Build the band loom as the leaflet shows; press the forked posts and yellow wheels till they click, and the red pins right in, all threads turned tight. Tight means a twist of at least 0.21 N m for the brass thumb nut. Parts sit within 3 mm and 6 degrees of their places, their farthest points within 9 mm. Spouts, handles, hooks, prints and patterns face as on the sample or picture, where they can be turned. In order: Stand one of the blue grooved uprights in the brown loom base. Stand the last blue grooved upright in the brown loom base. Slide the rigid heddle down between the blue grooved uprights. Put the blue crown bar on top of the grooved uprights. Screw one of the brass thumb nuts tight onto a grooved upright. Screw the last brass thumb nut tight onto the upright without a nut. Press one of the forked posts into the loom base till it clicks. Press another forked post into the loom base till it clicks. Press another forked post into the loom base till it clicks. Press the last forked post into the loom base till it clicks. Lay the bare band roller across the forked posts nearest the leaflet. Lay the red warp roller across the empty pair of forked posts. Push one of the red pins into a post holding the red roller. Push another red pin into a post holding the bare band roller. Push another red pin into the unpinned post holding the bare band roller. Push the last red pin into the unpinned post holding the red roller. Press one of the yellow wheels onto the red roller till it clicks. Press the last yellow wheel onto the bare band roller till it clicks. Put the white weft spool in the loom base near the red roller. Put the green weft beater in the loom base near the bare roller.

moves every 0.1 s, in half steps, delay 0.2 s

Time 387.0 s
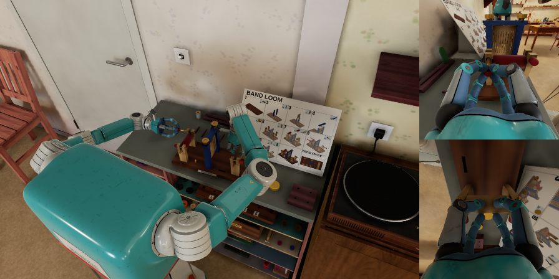C546 R507747470501600501592498540026t500480623i520500623m500519623r480500623e519698399 L436749512595502468479430432009t500510622i511500621m500488621r490500621e342727477

L536500486t502472477i458498452m502542447r538497463
Rm500507503 L536500486t502472477i458498452m502542448r538497463
Rm500500499 L536498486t502472477i458498452m502542447r538497463
Rm500496498r503500501 L536498486t502472477i458498452m502542447r538497463
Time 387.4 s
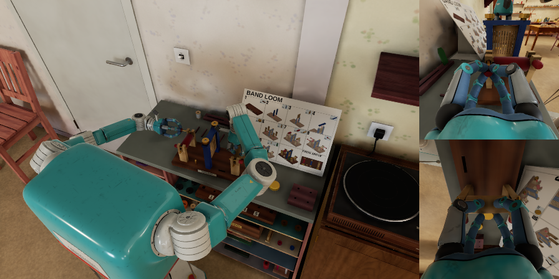C546 R507747470501600501592499540030t500480623i519500623m500523625r478500623e519698399 L440749511595502468479430432009t500510622i512500621m500488621r490500621e344727476

Rm500495498 L536500486t502472478i458498452m502542448r538497464
L533500487t502472478i458498452m503542448r538497464e516496504
Ri502500501r504500500 L529500488t502472478i458498452m503542448r538497464e514496503
Rm500497499 L526498489t502472478i458498453m503542448r537497464
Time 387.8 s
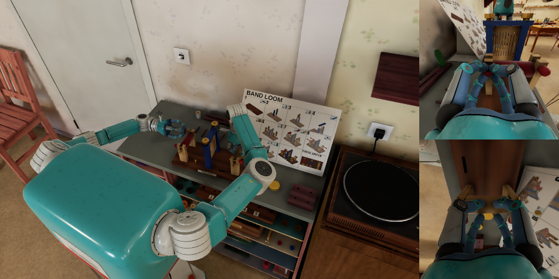C546 R507747470501600500592499540029t500480623i519500623m500523624r478500623e519698399 L445749509595502468479430432009t500510622i512500621m500488621r490500621e347728476

Lt500468471i459500455m500542455r540500454
Ri502500502m500496499 L519498490
Rr504500501 L509498495
Ri502500502r505500501 L505498498
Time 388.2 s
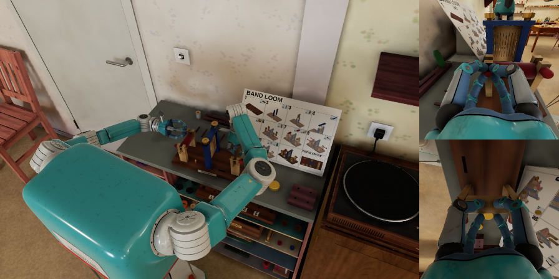C546 R507747470501600500592499540029t500480623i520500623m500522624r479500623e519698399 L446749509595502468479430432009t500509621i512500621m500488621r490500621e347727477

Rm500495498 L505498498
hold
hold
Ri502500502 L503498499t500482488i473500481m500527481r526500481
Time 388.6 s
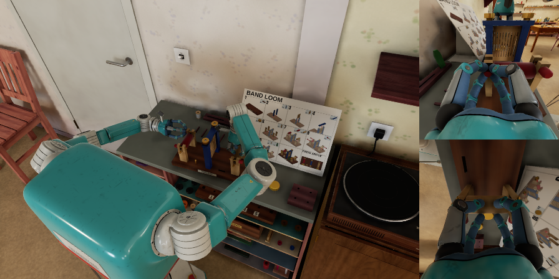C546 R507747470501600500592499540028t500480623i520500623m500522624r479500623e519698399 L445749509595502468479430432009t500509621i512500621m500487621r490500621e347727477

Rr505500500 L500500500t500501500i499500500m500501500r501500500
Rm500496499 Lt500501500i501500500m500499500r499500500
Lt500502500i502500500m500498500r498500500
Lt500503499i502500499m500498499r497500499
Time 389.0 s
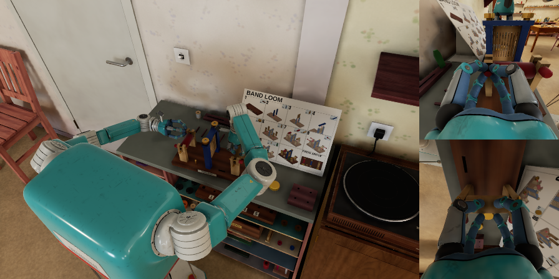C546 R507747470501600500592499540027t500480623i520500623m500521623r479500623e519698399 L445749509595502468479430432009t500510621i512500622m500487622r490500621e347727477

Lt500508500i506500500m500494500r493500500
Lt500508501i507500500m500493500r492500501
Lt500507502i506500501m500494501
Li503500501m500498501r496500501
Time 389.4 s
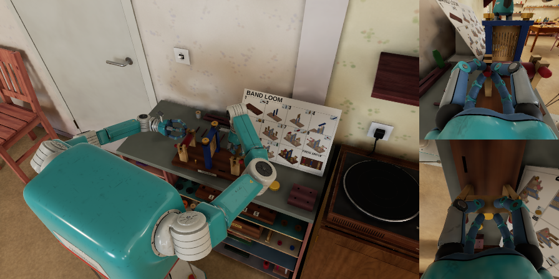C546 R507747470501600500592499540027t500480623i520500623m500521623r479500623e519698399 L445749508595502468478430432018t500514621i516500622m500483622r486500621e347727477

L502502505
Rr506500500
Lr499500500
Rm500496499
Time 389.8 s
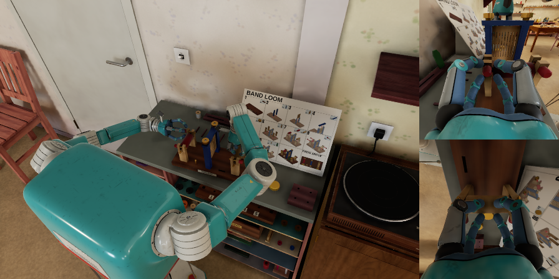C546 R507747470501600500592499540027t500480623i520500623m500521623r479500623e519698399 L445750508595502468478430432030t500521623i522500623m500478623r480500623e347727477

hold
R498528499t500494500i508500502m500502499r499500500
R498516499i510500502m500503499r498500500
R499500497i511500502m500504499r497500500
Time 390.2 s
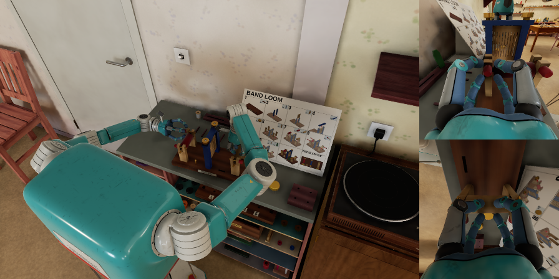C546 R507747470501600500592499540027t500480623i520500623m500520623r479500623e519698399 L445750509595502468478430432030t500521623i522500623m500478623r479500623e347727477

R496478499m500505500r496500500
R496460499i500500499m500504501r496500500 L498496499
R499456497i497500499
R499468497i496500499
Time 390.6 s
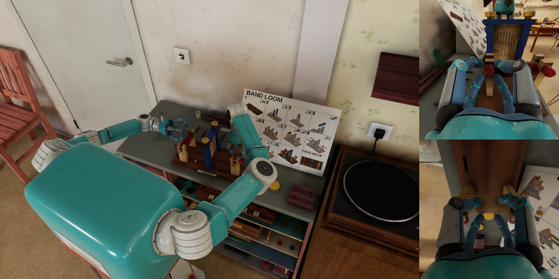C546 R507746470500600499592500539036t500474623i530500625m500524622r477500623e519698399 L446750509595502468479430432030t500521623i522500623m500478623r479500623e347727477

R498482499i497500499
R499492497
hold
hold
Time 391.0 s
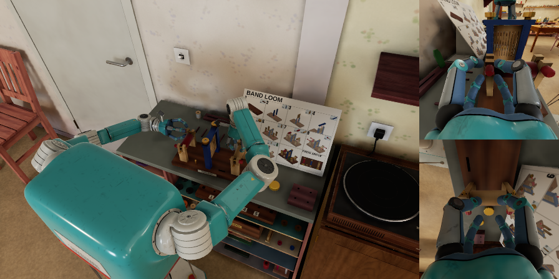C546 R507740470500600499592500539039t500474623i527500624m500526623r474500623e520695400 L446750509595502468479430432030t500521623i522500623m500478623r479500623e347727477

R513490494511510504500t500494500i505500500m500506500r494500500 L488498504
R528484490523524507500t500486500i514500500m500514500r486500500 L475498507
R546488482532536511500t500479500i521500500m500521500r479500500 L471498508
R556498479540542518500 L474498507
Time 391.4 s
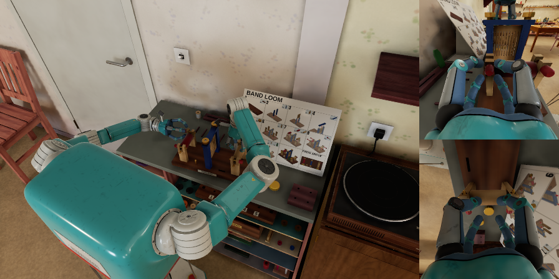C546 R508739470499600502593500536041t500473623i527500623m500527623r473500623e522695398 L445750510595502468478430432030t500521623i522500623m500478623r479500623e347727477

R564516480546548525500 L483498504
R565534478548550530500
R558552480547550534500e518578389
R547564484547546538500
